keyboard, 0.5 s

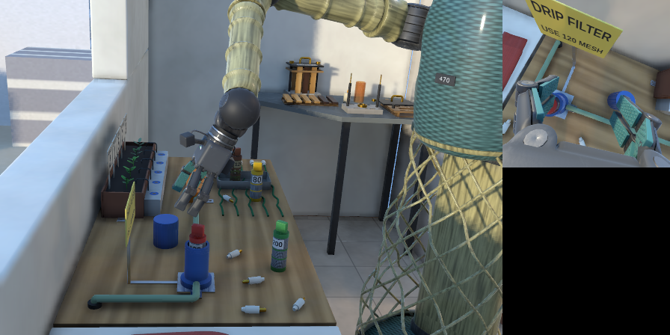R -116 462 1105, -47 88 -9, -18 0 98, 95. Camera 633, 2 33 95, 100 -6 0

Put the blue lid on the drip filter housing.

> a43 f39 w84 i3 l19
